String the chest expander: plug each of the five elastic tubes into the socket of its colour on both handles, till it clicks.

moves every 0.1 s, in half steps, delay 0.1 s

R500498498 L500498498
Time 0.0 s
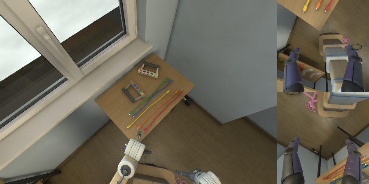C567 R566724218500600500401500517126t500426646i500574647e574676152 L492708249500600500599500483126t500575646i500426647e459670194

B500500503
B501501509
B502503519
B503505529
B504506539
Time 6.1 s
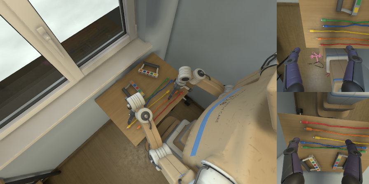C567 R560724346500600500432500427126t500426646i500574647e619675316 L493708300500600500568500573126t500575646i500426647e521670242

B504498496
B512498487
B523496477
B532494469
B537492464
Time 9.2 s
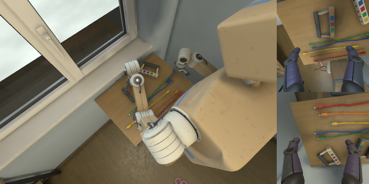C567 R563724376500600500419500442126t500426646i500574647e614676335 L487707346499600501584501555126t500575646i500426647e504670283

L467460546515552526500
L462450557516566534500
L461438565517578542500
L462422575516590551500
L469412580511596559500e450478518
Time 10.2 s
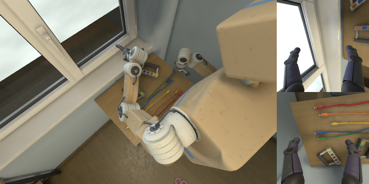C567 R563724376500600500419500442126t500426646i500574647e614676335 L472670383458570558530571436126t500575646i500426647e484659291

L550412549480616619500e446454506
L560428533478612625500e446450504
L563448519477608630500e446444502
L561470503475604630500e450442500
L555490488473600632500e451440498
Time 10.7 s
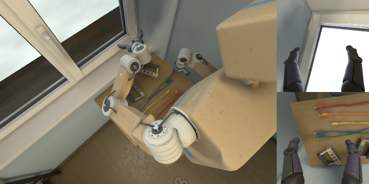C567 R563724376500600500419500442126t500426646i500574647e614676335 L486649396474544586408516464126t500575646i500426647e469646293

L543508473473596628500e455438493
L530524462470592622500e459440493
L514534450469588616500e463440490
L500542444470582606500
L487542437469580598500
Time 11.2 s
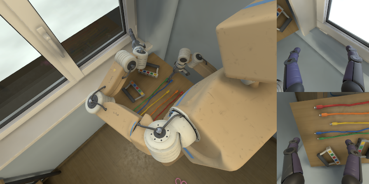C567 R563724376500600500419500442126t500426646i500574647e614676335 L496651390497549587445426540126t500575646i500426647e457630291

L478540434470574588500
L470538433471566576500
L468534435471558564500
L467526439472552554500
L468520447475544543500
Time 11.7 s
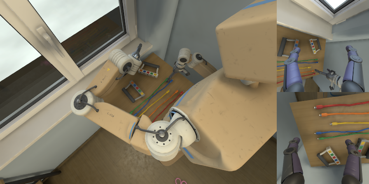C567 R563724376500600500419500442126t500426646i500574647e614676335 L489664371501573569552441562126t500575646i500426647e451618286

L473514455480536535500e491472489
L480510464485526524500e493478491
L489504475488518518500e496486498
L494502487493510509500e500492502
L499498494
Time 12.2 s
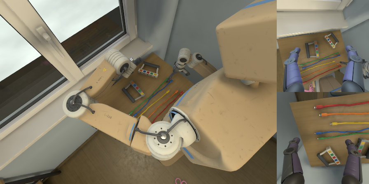C567 R563724376500600500419500442126t500426646i500574647e614676335 L482669360498583556582470548126t500575646i500426647e448612283

hold
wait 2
L504498500
hold
L506496499
hold
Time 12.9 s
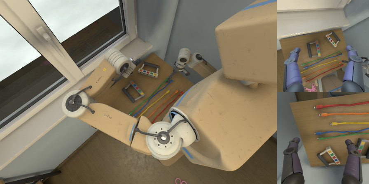C567 R563724376500600500419500442126t500426646i500574647e614677335 L482669359498584555583471548126t500575646i500426647e448612283

hold
L504496498
R498496502502500502500
R485490514507498505500
R461478531516494512500
R433464550524488519500
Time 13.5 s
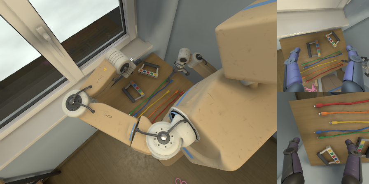C567 R561724377499600502419500441126t500426646i500574647e614677336 L482669359498584555583471548126t500575646i500426647e448612284

R407448565532484529500
R387428571536478536500
R371408567541470542500e478470591
R365396554539464544500e480460603
R369390537535458544500e481450611
